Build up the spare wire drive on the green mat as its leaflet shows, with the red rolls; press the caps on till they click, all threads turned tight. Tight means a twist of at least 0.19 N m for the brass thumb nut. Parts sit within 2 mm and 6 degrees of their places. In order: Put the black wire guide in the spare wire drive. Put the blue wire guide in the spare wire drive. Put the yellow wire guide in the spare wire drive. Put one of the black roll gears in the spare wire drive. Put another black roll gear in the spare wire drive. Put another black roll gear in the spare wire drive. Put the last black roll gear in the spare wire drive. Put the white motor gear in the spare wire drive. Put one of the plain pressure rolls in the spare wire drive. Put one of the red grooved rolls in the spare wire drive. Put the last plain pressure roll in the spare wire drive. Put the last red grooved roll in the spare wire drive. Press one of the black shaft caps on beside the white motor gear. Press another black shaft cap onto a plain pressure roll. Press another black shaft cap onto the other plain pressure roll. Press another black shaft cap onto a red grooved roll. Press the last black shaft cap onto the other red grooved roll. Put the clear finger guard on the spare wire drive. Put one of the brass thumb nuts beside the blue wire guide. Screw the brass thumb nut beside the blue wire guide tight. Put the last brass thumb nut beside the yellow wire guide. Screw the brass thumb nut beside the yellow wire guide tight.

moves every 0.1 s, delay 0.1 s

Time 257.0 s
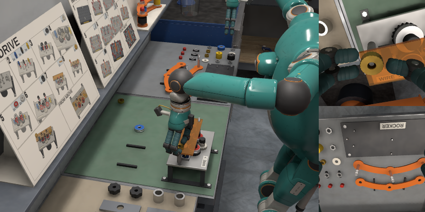C531 R579668699500600500477500403126t500425646i512574647m488574647e633632746 L517700516500600500541500591031t500525629i512477630m488477630e584634482

L500500500500443500500
L500502500500444500500
L500500500500444500500
L500499500500443500500
L500499500499444500500
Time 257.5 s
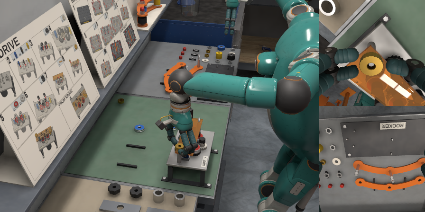C531 R579668699500600500477500403126t500425646i512574647m488574647e633632746 L517700516500600501440500580031t500525629i512477630m488477630e584633482

L500500499499444500500
L500501500500443500500
L500500500500443500500
L500500500500444500500
L500500500500444500500
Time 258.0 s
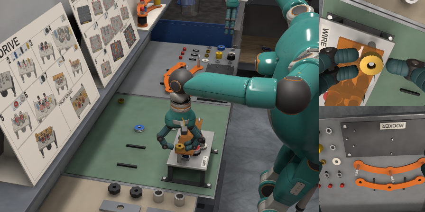C531 R579668699500600500477500403126t500425646i512574647m488574647e633632746 L517700516500600500401500485031t500525629i512477630m488477630e584633482

L500500500500444500500
L500500500500444500500e501497501
L500500500500444500500
L500500500500443500500
L500499499500443500500
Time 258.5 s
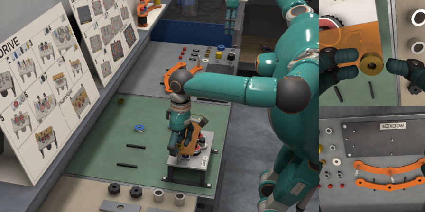C531 R579669699500600500477500403126t500425646i512574647m488574647e633632746 L517701516500600500465500406031t500525629i512477630m488477630e584633482

L501500499500444499500
L501500500500443500500
L500500501500447500500
L500500500500467500500
hold
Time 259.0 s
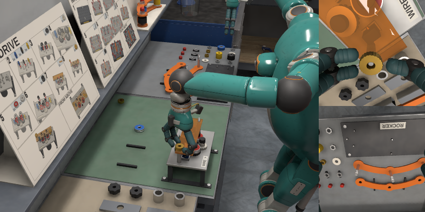C531 R579668699500600500477500403126t500425646i512574647m488574647e633632746 L517700515500600500564500423031t500525629i512477630m488477630e584633482

L500500500
hold
Lt500495500i500504500m500504500
Lt500494500m500505500
L500501501i500504500
L500501501500501500500t500497500i500504500m500505500
